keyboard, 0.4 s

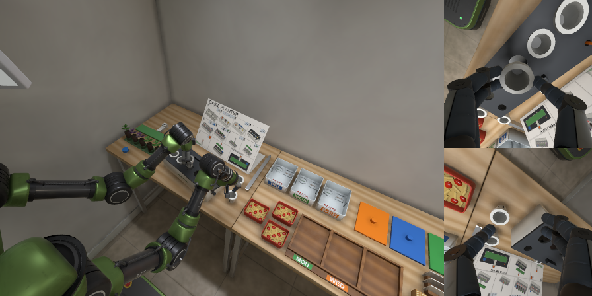R 30 824 555, -9 98 17, -99 -7 -10, 73, tips 0 -46 146, 12 45 147, -12 44 147. L -151 814 741, 0 100 0, 6 0 100, 47, tips 0 32 145, 12 -32 147, -12 -32 147. Base. Camera 976, 2 71 71, 100 -2 0

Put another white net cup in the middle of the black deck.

L> a1 f11 w1 j1 x15
